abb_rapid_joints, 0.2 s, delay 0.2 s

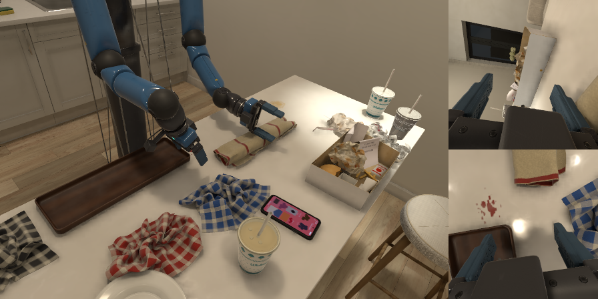R joints 7 18 83 26 -103 -91, 541 -178 989, 1 42 -91, 100 -1 0, 94. L joints -22 7 71 -99 -30 15, 655 100 1020, 99 13 -10, -10 -2 -99, 93. Torso joints 838. Base. Camera 1043 -650 1560, -49 61 -63, 73 67 9
T_ROB_R: MoveAbsJ [7.0,17.7,83.2,25.5,-102.5,-91.3], vmax, fine, tool0;
T_ROB_R: g_MoveTo 94.0;
T_ROB_L: MoveAbsJ [-22.0,7.0,70.8,-99.4,-29.7,14.6], vmax, fine, tool0;
T_ROB_L: g_MoveTo 93.2;
Set_torso [837.7];
Set_base [0.0,0.0,0.0];

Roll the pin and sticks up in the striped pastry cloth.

T_ROB_R: MoveAbsJ [7.0,17.8,83.1,25.5,-102.5,-91.3], vmax, fine, tool0;
T_ROB_L: MoveAbsJ [-21.6,8.2,68.9,-100.9,-29.4,16.2], vmax, fine, tool0;
T_ROB_L: g_MoveTo 94.0;
Set_base [0.0,0.2,0.0];
